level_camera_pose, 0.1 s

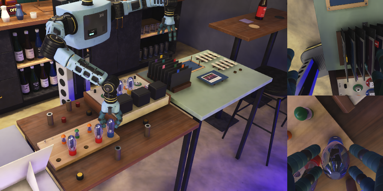R -106 853 1064, -1 100 0, 100 1 1, 40, tips 19 -28 131, 19 28 131, -19 29 131, -19 -28 131. L 195 647 1766, 0 100 0, 54 0 -84, 112, tips 19 66 131, 19 -66 131, -19 -66 131, -19 66 131. Base. Camera 952, 4 54 84, 100 -7 0
R474713516499600500600501501040t500500500i500500500m500500500r500500500 L549662691500600500554500416112t500500500i500500500m500500500r500500500 B500500500

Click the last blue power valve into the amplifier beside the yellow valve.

R474715516500600500600500501040m500501500
